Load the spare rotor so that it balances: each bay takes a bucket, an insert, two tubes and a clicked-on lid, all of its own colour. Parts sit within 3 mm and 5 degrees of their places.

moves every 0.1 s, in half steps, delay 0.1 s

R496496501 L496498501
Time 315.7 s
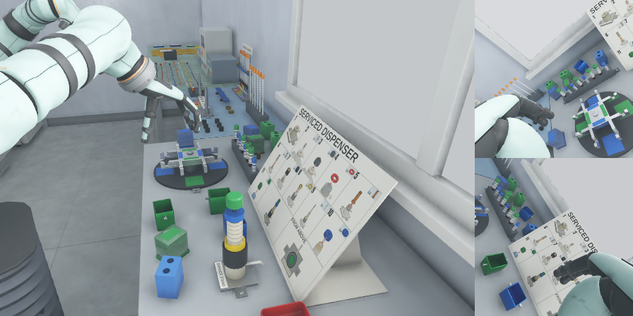C527 R468562396500600500582500557081t513490603i518589604m503590605e429535312 L415551475500600500418500443081t513510603i518411604m503410605e340524509

B502502498
B507508493
B515515486
R498498509 L498500509 B522523479
B528529473
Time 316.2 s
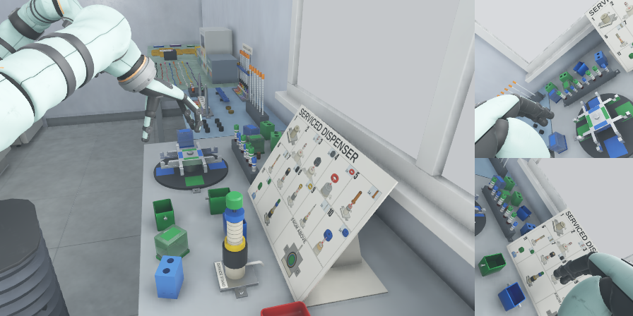C527 R469562398500600501584500554081t513490603i518589604m503590605e428535317 L419551478500600500416500446081t513510603i518411604m503410605e346524518

B534535467
B540540463
L498496499 B543543460
B545545457
B547546456
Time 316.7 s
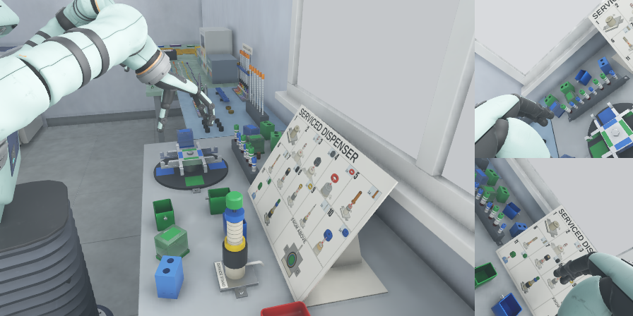C527 R476562410500600500592500540081t513490603i518589604m503590605e422535334 L439551498500600500408500460081t513510603i518411604m503410605e370524544

B547547456
B545545457
B543543459
B539539464
B534535468
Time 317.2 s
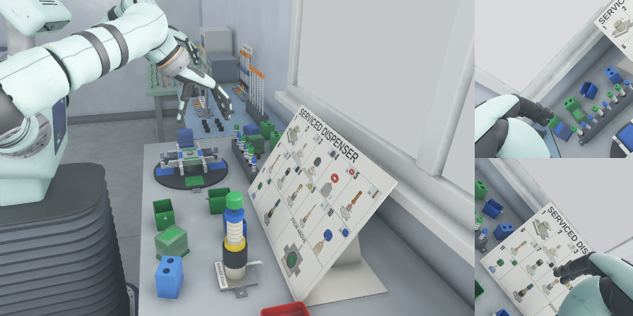C527 R483562419500600500596500526081t513490603i518589604m503590605e418535353 L459551511500600500404500474081t513510603i518411604m503410605e401524569

B528529473
B522522479
B515515486
B508508493
hold
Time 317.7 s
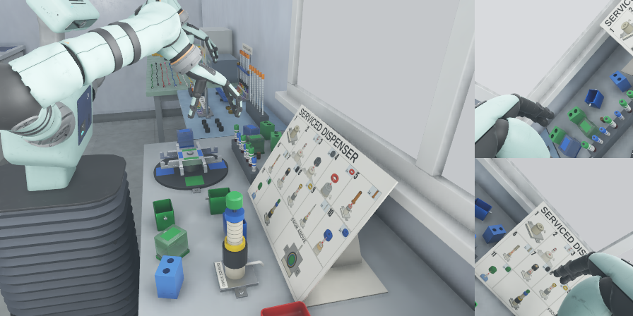C527 R487562423500600500598500519081t513490603i518589604m503590605e418535361 L470551517500600500402500480081t513510603i518411604m503410605e415524578

hold
hold
hold
hold
hold
